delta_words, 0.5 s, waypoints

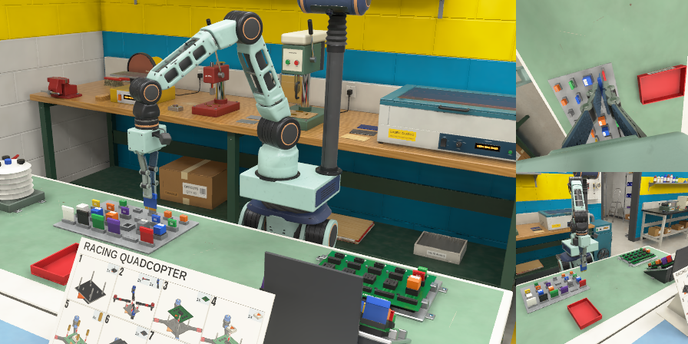R -293 565 1508, 0 100 0, -49 0 -87, 6. Base. Camera 744, 1 32 95, 100 -2 0

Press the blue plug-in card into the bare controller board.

R right 181 down 14 near 85 tipaway 0 close 6 B500500500
